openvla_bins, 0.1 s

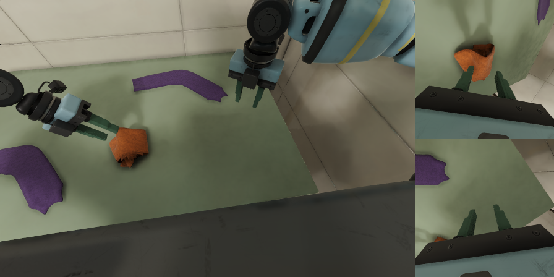R 110 -108 473, 1 52 85, 91 36 -23, 40. L -278 -17 473, 57 37 73, 81 -34 -47, 48. Base. Head -8 58. Camera 1282, 0 -53 -85

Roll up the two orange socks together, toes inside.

128 128 128 128 128 128 92 128 127 125 128 125 140 128 128 128 128 128 128
